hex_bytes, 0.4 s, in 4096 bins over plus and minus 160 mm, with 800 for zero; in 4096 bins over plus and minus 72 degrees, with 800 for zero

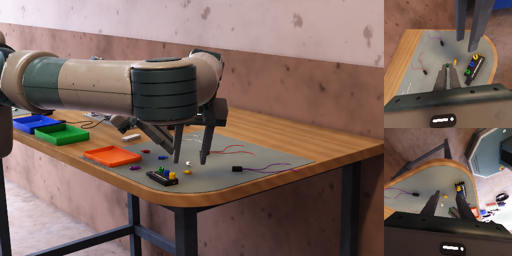R -17 426 1442, -15 88 45, -99 -11 -11, 52. L -59 424 1531, 68 73 10, -30 40 -87, 9. Camera 1333, -1 24 97, 100 3 0

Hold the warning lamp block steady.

84495788C77C7BA6269817958A178E8287D0548FFF
